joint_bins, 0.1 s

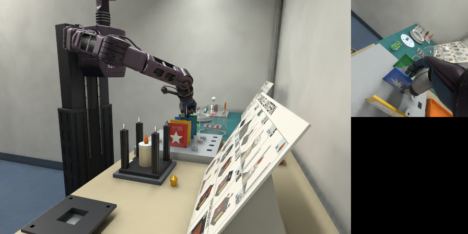R joints 80 18 -104 81 115 -47 -57, 459 69 85, -1 0 -100, -26 97 0, 29, tips 13 19 105, 20 60 106, 5 60 105, -8 34 55, -18 33 50. Torso joints 729. Base. Camera 920 -757 287, -51 83 -20, 85 53 2

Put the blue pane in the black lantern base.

128 128 128 128 128 128 128 91 128 128 128 128 128 128 128 128 128 128 128 128 128 128 128 128 128 128 128
